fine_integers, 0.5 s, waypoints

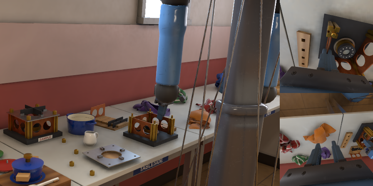R 417 -211 229, 32 28 -91, -67 74 0, 34. L 392 122 92, 14 10 -99, -57 82 0, 3. Base. Camera -1261 707 613, 94 -27 -23, -26 -96 7
41699,-21128,22867,-9749,25466,2115,3370,39159,12234,9248,-8881,28400,776,275,0,0,0

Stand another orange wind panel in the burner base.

41683,-21138,22868,-9770,25470,2137,3370,39158,12220,9229,-8876,28400,772,1574,-3,-2,0
